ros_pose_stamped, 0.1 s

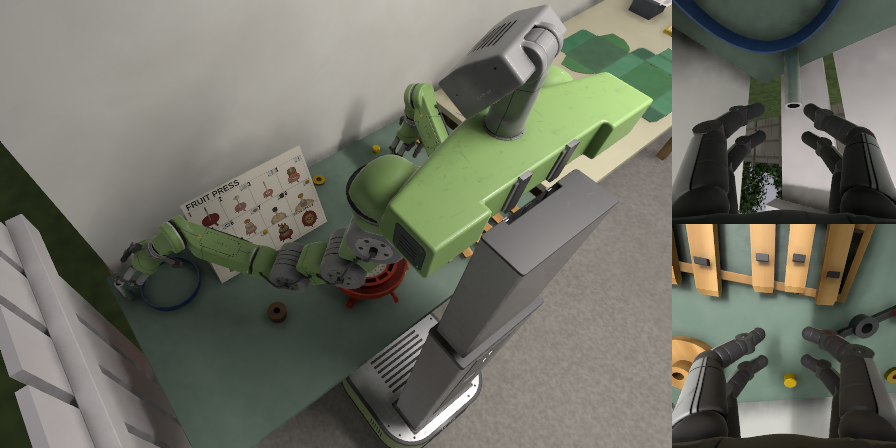R 484 -291 53, 2 4 -100, 2 100 4, 40, tips 18 -28 147, 18 28 146, -18 28 146, -18 -28 146. L 581 657 100, 40 62 -67, -82 57 4, 43, tips 19 29 147, 18 -30 146, -18 -29 146, -18 30 146. Base. Camera -247 544 1220, 45 -33 -83, -59 -81 0
right_pose: {position: {x: 0.4841, y: -0.2906, z: 0.0531}, orientation: {x: 0.009, y: 1.000, z: 0.018, w: 0.009}}
right_gripper: {position: 0.0402}
right_thumb: {thumb_x: 0.0184, thumb_y: -0.0281, thumb_z: 0.1467}
right_index: {index_x: 0.0184, index_y: 0.0281, index_z: 0.1462}
right_middle: {middle_x: -0.0184, middle_y: 0.0281, middle_z: 0.1462}
right_ring: {ring_x: -0.0184, ring_y: -0.0281, ring_z: 0.1462}
left_pose: {position: {x: 0.5811, y: 0.6569, z: 0.1002}, orientation: {x: -0.419, y: 0.813, z: 0.203, w: 0.348}}
left_gripper: {position: 0.0426}
left_thumb: {thumb_x: 0.0187, thumb_y: 0.0291, thumb_z: 0.1467}
left_index: {index_x: 0.0184, index_y: -0.0296, index_z: 0.1464}
left_middle: {middle_x: -0.0184, middle_y: -0.0295, middle_z: 0.1461}
left_ring: {ring_x: -0.0184, ring_y: 0.0301, ring_z: 0.1461}
base: {forward: 0.0000, left: 0.0000, turn_left: 0.000}

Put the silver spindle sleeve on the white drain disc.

right_pose: {position: {x: 0.4839, y: -0.2904, z: 0.0534}, orientation: {x: 0.009, y: 1.000, z: 0.018, w: 0.010}}
right_gripper: {position: 0.0404}
right_index: {index_x: 0.0184, index_y: 0.0284, index_z: 0.1463}
right_middle: {middle_x: -0.0184, middle_y: 0.0284, middle_z: 0.1463}
right_ring: {ring_x: -0.0184, ring_y: -0.0284, ring_z: 0.1463}
left_pose: {position: {x: 0.5877, y: 0.6878, z: 0.1055}, orientation: {x: -0.442, y: 0.789, z: 0.215, w: 0.368}}
left_gripper: {position: 0.0344}
left_thumb: {thumb_x: 0.0187, thumb_y: 0.0234, thumb_z: 0.1456}
left_index: {index_x: 0.0184, index_y: -0.0222, index_z: 0.1449}
left_middle: {middle_x: -0.0184, middle_y: -0.0225, middle_z: 0.1451}
left_ring: {ring_x: -0.0184, ring_y: 0.0226, ring_z: 0.1451}
base: {forward: 0.0001, left: 0.0000, turn_left: 0.000}
